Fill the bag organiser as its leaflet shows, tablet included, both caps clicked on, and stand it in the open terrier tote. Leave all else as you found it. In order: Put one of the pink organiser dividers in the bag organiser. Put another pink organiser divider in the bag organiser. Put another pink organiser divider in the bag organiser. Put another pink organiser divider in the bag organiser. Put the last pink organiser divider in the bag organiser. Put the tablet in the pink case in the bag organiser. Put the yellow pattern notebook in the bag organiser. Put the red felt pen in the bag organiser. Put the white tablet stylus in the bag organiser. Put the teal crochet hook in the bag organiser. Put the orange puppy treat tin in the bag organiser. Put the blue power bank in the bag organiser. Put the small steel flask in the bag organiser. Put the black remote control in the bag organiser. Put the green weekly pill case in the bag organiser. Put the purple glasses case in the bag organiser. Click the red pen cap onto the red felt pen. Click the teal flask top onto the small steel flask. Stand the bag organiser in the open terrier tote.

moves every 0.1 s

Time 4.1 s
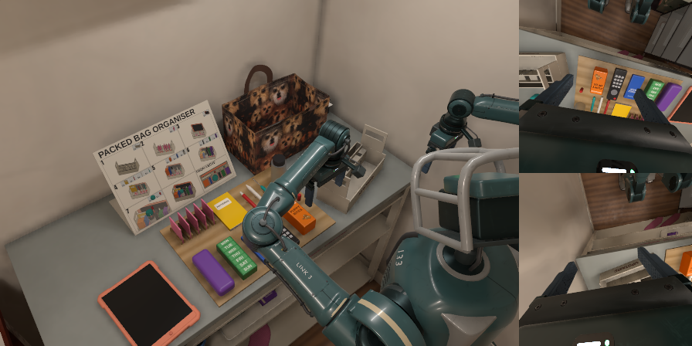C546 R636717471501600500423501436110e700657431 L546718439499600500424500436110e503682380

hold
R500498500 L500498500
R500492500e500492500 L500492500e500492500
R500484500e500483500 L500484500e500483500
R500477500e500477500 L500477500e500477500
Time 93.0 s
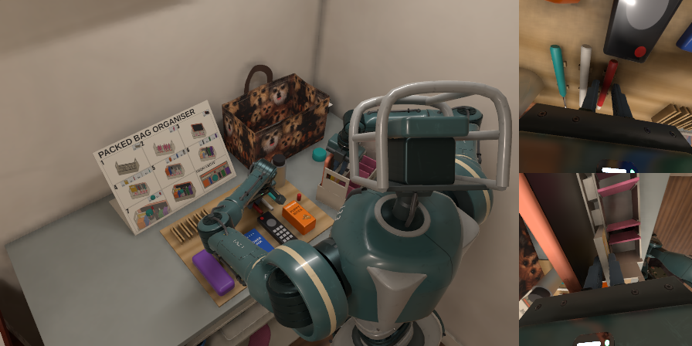C546 R569745488494600504579507439018e645682473 L495774475482596521423500436020e476706396

hold
hold
hold
hold
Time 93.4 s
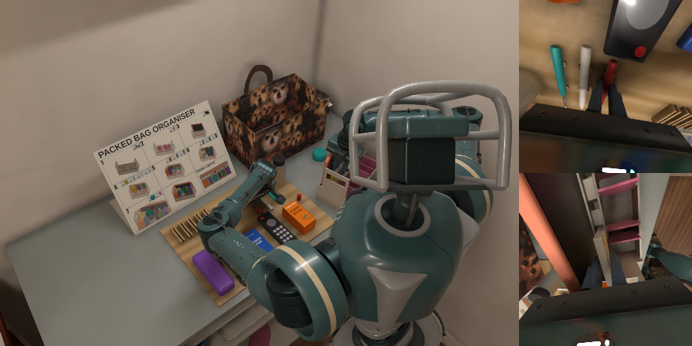C546 R569745488494600504579507439017e645682473 L495774475482596521423500436011e476706396

R500498500 L500498500
R501486500 L501485500501501500500e493490500
R502470499 L502470500504502502500
R502452499 L506456500513504508500
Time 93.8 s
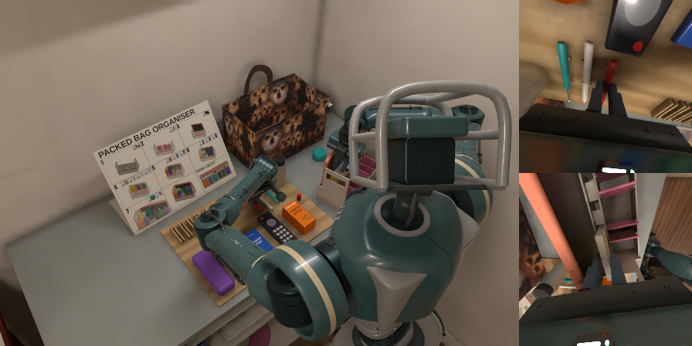C546 R569739488494600504579507439017e646680473 L496768475482595523422500437011e473703396

R501441499500501500500e501480501 L511449499522507513500
R496439498500505500500e493478503 L515445498527509515500
R491445498499510499500e486480506 L517444497529510515500
R487462498499514499500 L518444498530510516500
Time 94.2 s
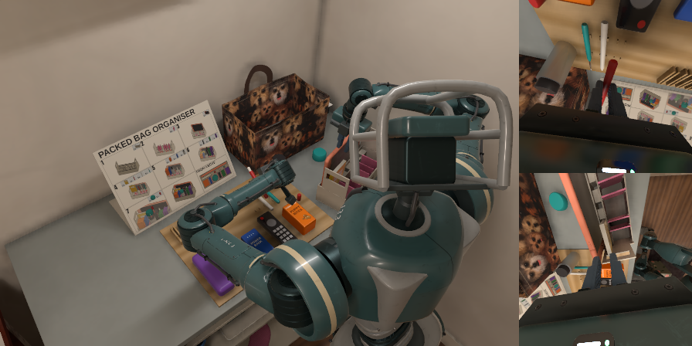C546 R568715487494600505574507433017e644672474 L501745475469576558415505448011e465696391

R485478497499516500500 L518444497530510516500
R480485496499521500500 L519443497529509517500e496488500
R473485495499528500500 L519444496529509516500e498487502
R466485493498536500500 L517452497525508514500e499489503
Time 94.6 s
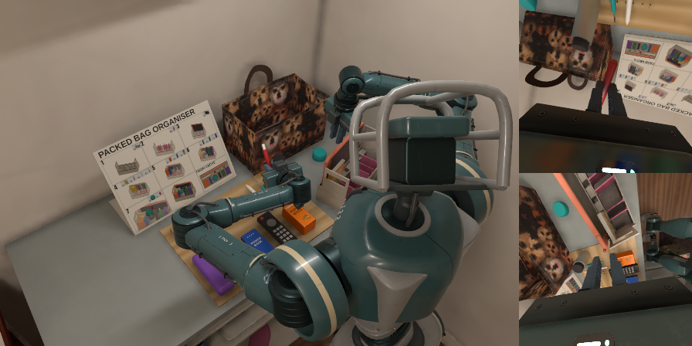C546 R560707486496600505551506414017e634668477 L510722473466537587407503463011e462692390

R461484492498541501500 L512463497519506511500e501493503
R459484492499543501500 L507479498511504506500e500496501
R459484492499544501500
R459485491498544501500
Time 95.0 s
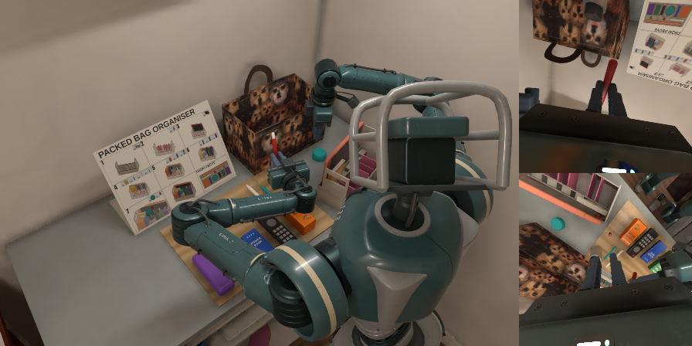C546 R543700482498600504492504400017e616663480 L513711472469517594405500469011e462690391

R459484491498544501500 L500500501
R460485492498544501500e458485494
R460485492499544501500e459484491
R460485492499543501500e459484488
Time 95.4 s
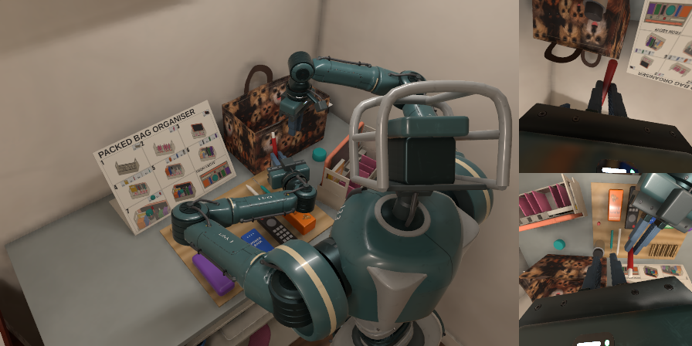C546 R526694479500600502435501424017e598657477 L513711472469517594405500469011e462690391

R461486492499541501500
R468489493499534501500
R477492495499525501500 L500500500
R489496498499513501500
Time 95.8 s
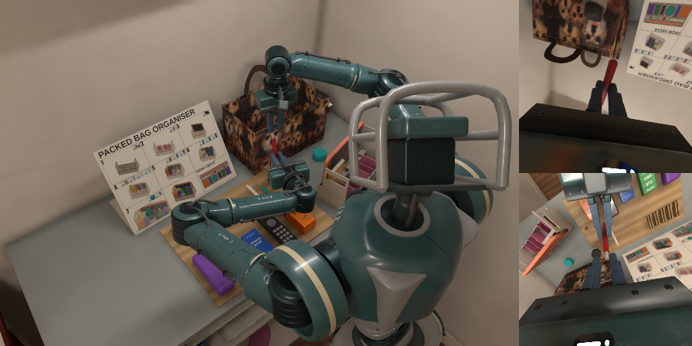C546 R512689476500600500407500465017e584653472 L513711472469517594405500469011e462690391

R497499499500505500500
hold
hold
R502510501500499500509
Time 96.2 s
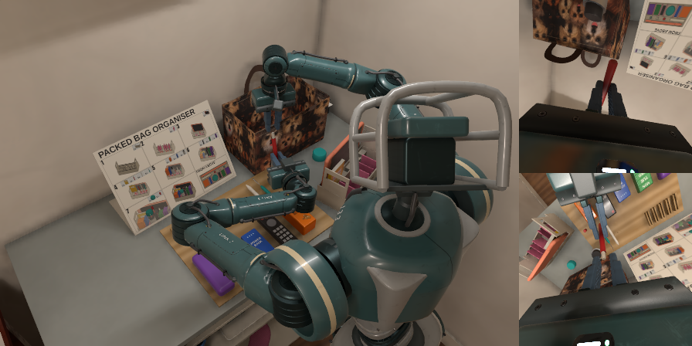C546 R512689476500600500405500469017e583653472 L513712472469517594405500469011e462690391

R503519502
R504526502499500500500
R503527501
R502525500
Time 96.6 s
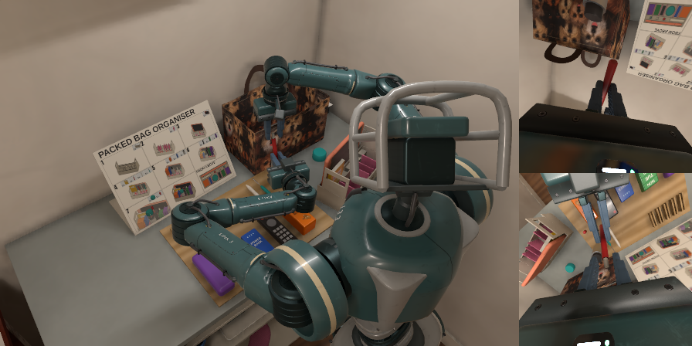C546 R513698476500600499405500469026e586658474 L513712472469517594405500469011e462690391

R501520500e504507503
R500511500
hold
hold
hold
